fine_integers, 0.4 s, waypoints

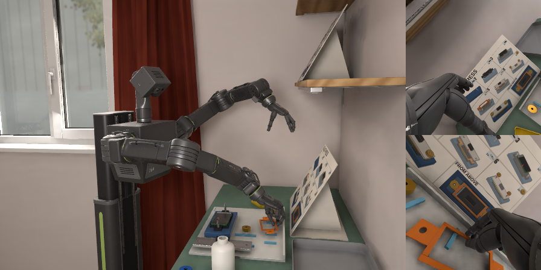R 606 31 25, 12 0 -99, 97 23 12, 1, tips 12 31 105, 21 44 106, 6 46 105, -8 34 48, -18 34 43. L 559 270 344, 0 0 -100, -100 0 0, 81, tips 13 10 103, 18 -89 104, 3 -90 105, -11 -90 102, -24 -88 86. Base. Camera 939 -1207 527, -45 88 -13, 89 45 -2
60556,3059,2520,18828,23919,1093,112,1196,3135,10487,2091,4385,10611,575,4630,10503,-802,3425,4809,-1796,3429,4328,55886,27011,34358,22204,-22195,-17,8060,1265,1035,10330,1774,-8906,10425,333,-8955,10524,-1055,-9011,10210,-2368,-8789,8574,0,0,0

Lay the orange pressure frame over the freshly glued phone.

60499,3012,6520,18746,24026,1058,0,1419,4557,9991,1869,3671,10306,462,4015,10184,-805,3432,4806,-1768,3428,4318,55893,26931,34372,22208,-22212,-17,8060,1264,1035,10330,1774,-8906,10425,333,-8955,10524,-1055,-9011,10210,-2368,-8789,8574,-39,4,0
